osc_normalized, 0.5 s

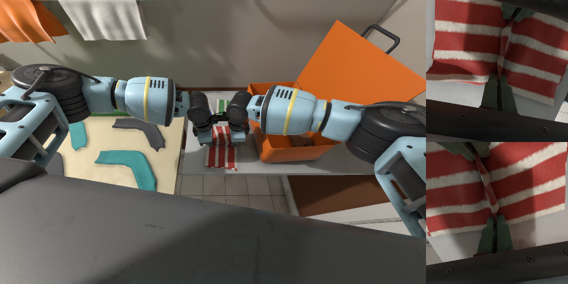R 514 -25 795, 1 -3 -100, 98 18 1, 4. L 496 73 798, 4 -16 -99, -98 -18 -2, 4. Base. Head 9 57. Camera 178 11 1307, 53 9 -84, 16 -99 0

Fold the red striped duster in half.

[0.005, 0.006, 0.064, 0.000, 0.000, 0.000, 1.00, -0.004, 0.008, 0.018, -0.002, 0.011, 0.000, 0.90, 0.000, 0.000, 0.000, 0.000, 0.000]
